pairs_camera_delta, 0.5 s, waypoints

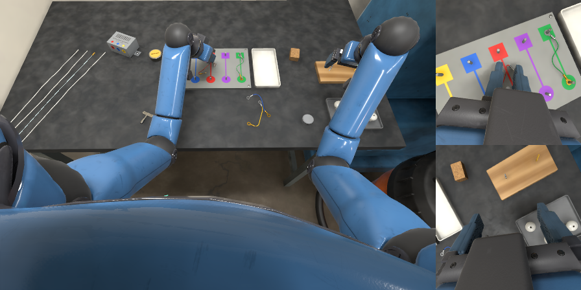R 391 -240 647, 16 -10 98, 95 28 -12, 94. L -32 -328 785, 33 -16 93, 85 48 -22, 20. Camera 642, 0 -40 -92

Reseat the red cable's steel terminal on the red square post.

R: position x=+1 y=+0 z=+1 | L: position x=+14 y=-13 z=-1 rotation rx=-7.1 ry=-18.2 rz=-38.0 grip=+3
